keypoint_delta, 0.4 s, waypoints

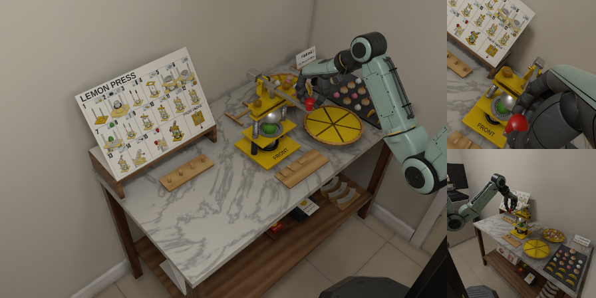R 261 795 996, -2 100 -1, -69 -1 72, 23, tips 20 34 148, 31 77 150, 8 76 149, -13 52 67. Base. Camera 1116, -1 71 70, 100 1 0

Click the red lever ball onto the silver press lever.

R500505500491499510509499490t500504499i499498499m500498499r500500500 B500500500
